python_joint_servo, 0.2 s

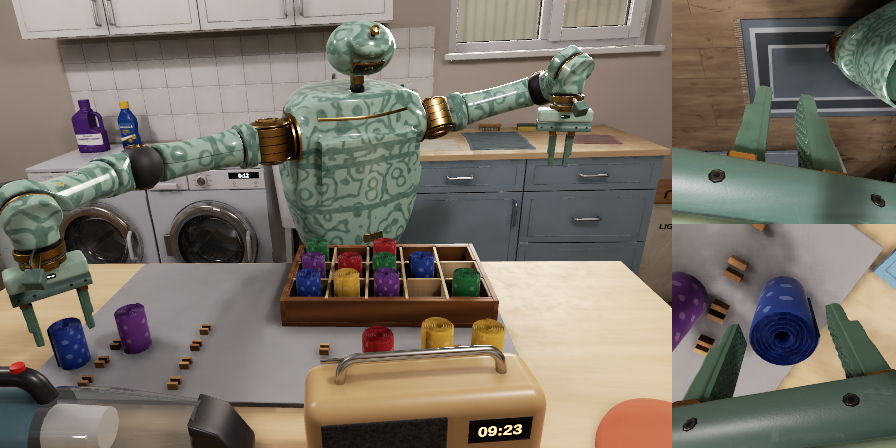R joints 101 81 -87 51 -130 113 -80, 402 -726 79, 0 1 -100, 22 -98 -1, 64. L joints 131 70 -100 112 153 -128 45, 433 340 213, 0 -1 -100, -69 -72 0, 20. Torso joints 277. Base. Camera 1189 -576 504, -85 38 -37, 42 91 -4
right.servo_j([1.763, 1.409, -1.522, 0.883, -2.263, 1.979, -1.401])
right.gripper.move(0.064)
left.servo_j([2.282, 1.214, -1.751, 1.946, 2.673, -2.239, 0.792])
left.gripper.move(0.020)
torso.move(0.277)
base.move(0.000, 0.000, 0.000)

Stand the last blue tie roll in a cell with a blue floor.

right.servo_j([1.739, 1.415, -1.517, 0.893, -2.240, 1.953, -1.384])
left.servo_j([2.283, 1.215, -1.751, 1.947, 2.673, -2.239, 0.792])
